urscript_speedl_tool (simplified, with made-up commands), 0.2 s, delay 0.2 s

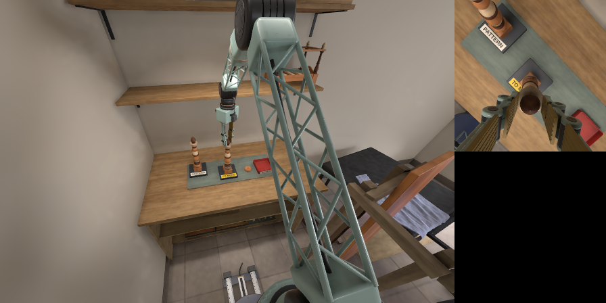R 2 609 867, 0 100 0, 65 0 76, 44. Base. Camera 934, 0 63 78, 100 0 0

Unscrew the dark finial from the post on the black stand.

speedl(in_tool([0.000, 0.000, 0.000, 0.00, 0.00, 1.54]), a=5)
rq_move(192)
set_base([0.000, 0.000, 0.00])
